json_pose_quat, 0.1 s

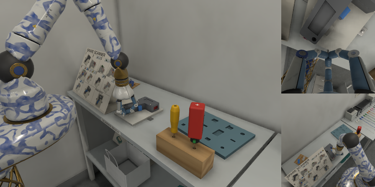R 420 -81 845, 2 1 -100, -4 -100 -1, 2, tips 0 -9 131, 8 4 132, -8 5 132. Base. Camera -13 -743 1303, 57 71 -42, 77 -64 -5
{"arm": {"position": [0.420, -0.081, 0.845], "rotation": [0.007, -1.000, 0.020, -0.012], "gripper": 0.002, "thumb": [0.000, -0.009, 0.131], "index": [0.008, 0.004, 0.132], "middle": [-0.008, 0.005, 0.132]}, "base": [0.000, 0.000, 0.000]}

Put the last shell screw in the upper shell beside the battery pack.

{"arm": {"position": [0.451, -0.098, 0.854], "rotation": [0.005, -1.000, -0.019, -0.003], "gripper": 0.000, "thumb": [0.000, -0.008, 0.130], "index": [0.005, 0.003, 0.130], "middle": [-0.004, 0.003, 0.129]}}
